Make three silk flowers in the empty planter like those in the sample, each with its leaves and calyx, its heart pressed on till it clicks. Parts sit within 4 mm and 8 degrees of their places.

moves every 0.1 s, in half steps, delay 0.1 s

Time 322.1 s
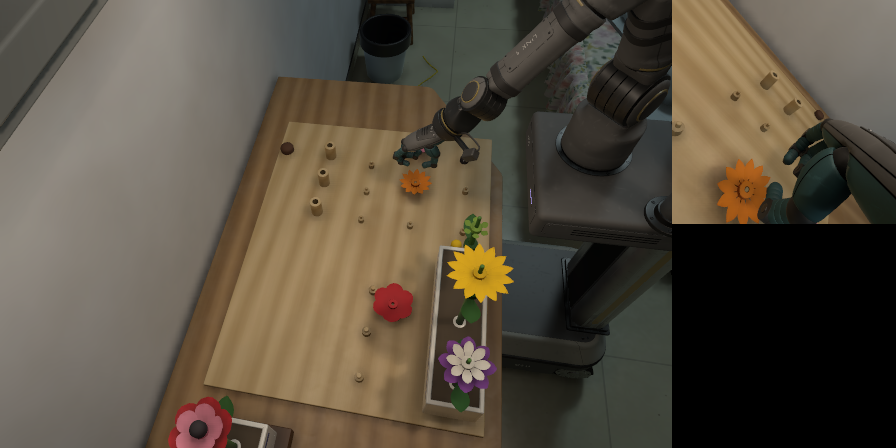C558 R523700408500600500402500518014t514521591i514558592m505536562e602595409

hold
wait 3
R498500500
hold
hold
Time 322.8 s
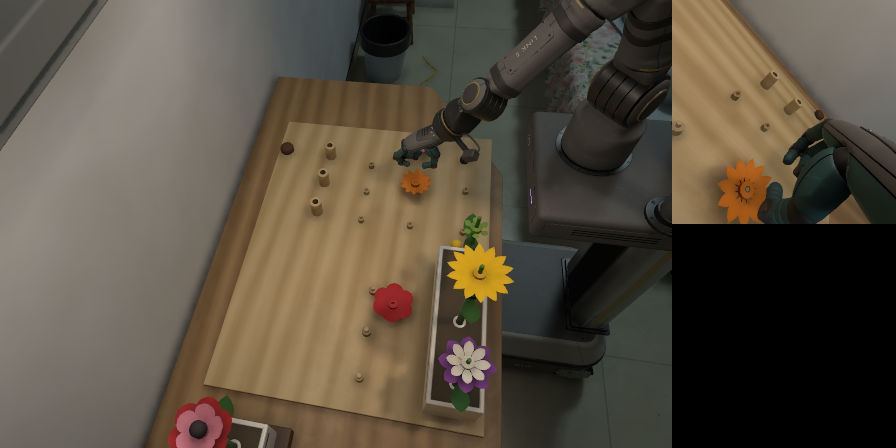C558 R523700407500600500402500518014t514521591i514558592m505536562e602595409

R500500500
hold
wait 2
R500514502
R501532504
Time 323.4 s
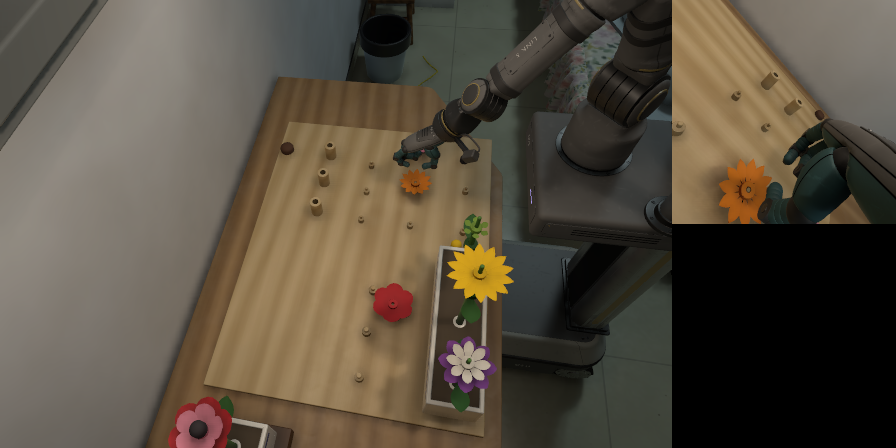C558 R523701407500600500402500518014t514521591i514558592m505536562e602595409

R503556503500502500500
R502568501
R502562500
R500548498
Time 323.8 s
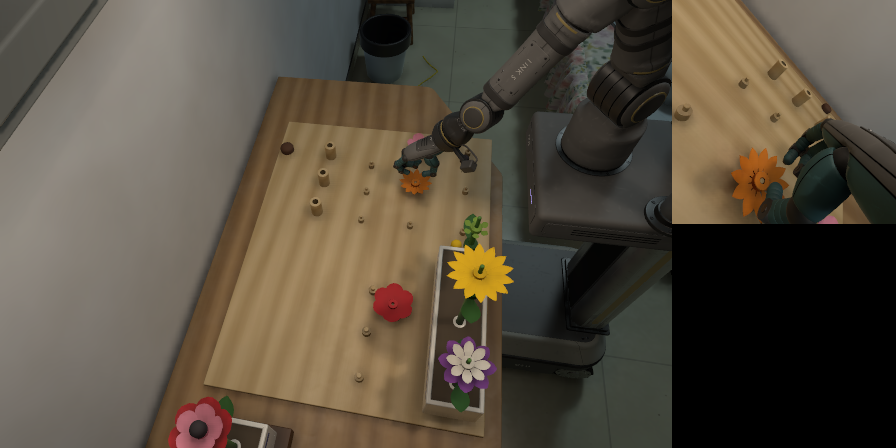C558 R524711408500600501402500519014t514521591i514558592m505536562e593598408

R500526498
R500512500
hold
hold
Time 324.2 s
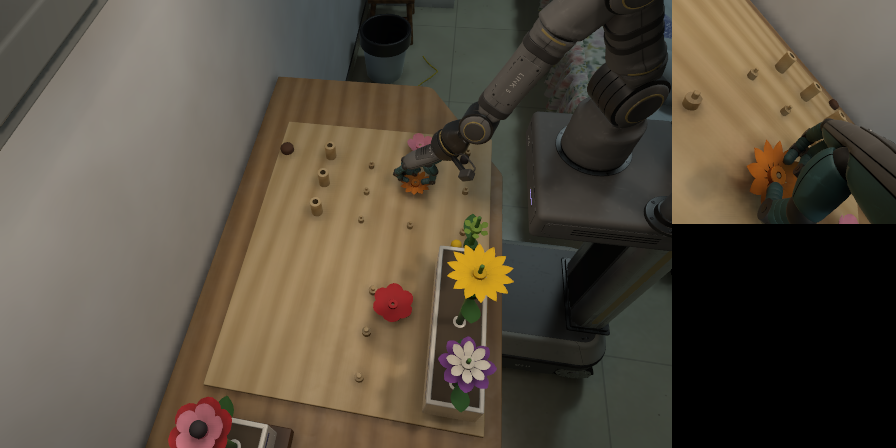C558 R524714407500600500402500519014t514521591i514558592m505536562e589599408

hold
Rt500503500i500497500
Rt500505500i500495500
hold
Ri500495500
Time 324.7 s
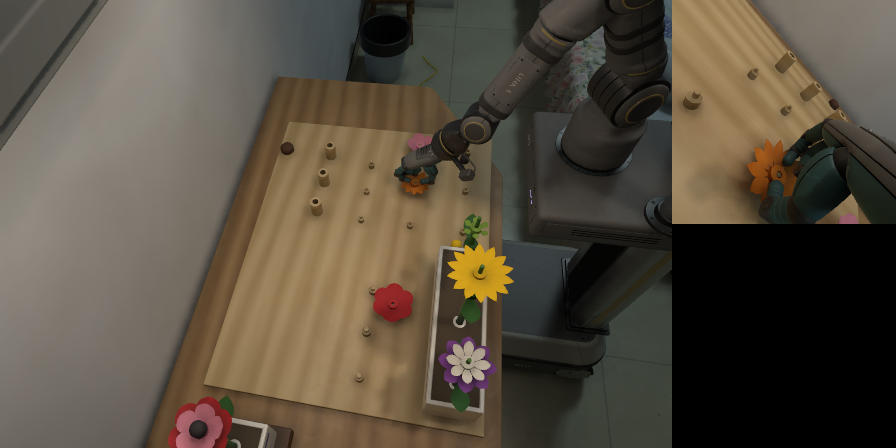C558 R524714407500600500402500519007t514525591i515553592m505536562e589599408

Rt500502500i500495500
Rt500500499i500497500
Ri500498499
Rt501502498i501497498m500500498
